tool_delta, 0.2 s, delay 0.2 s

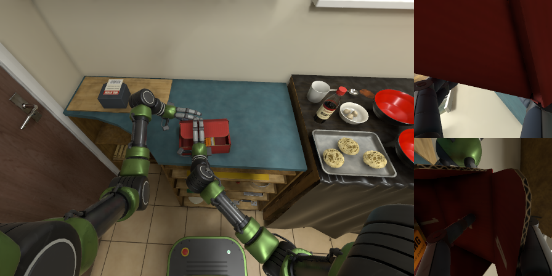R -35 619 464, -5 -26 96, 1 -96 -26, 27, tips 0 -22 145, 12 22 147, -12 22 146. L -53 672 530, 94 32 -6, -26 86 45, 89, tips 0 54 146, 12 -52 147, -12 -52 147. Base. Head 0 57. Camera 777, 0 84 54, 100 0 0

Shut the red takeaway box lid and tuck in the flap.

R501528482532500500499t500499501i500498500m500500500 L503499501500501498499t500498500i500496499m500501500 B500500500
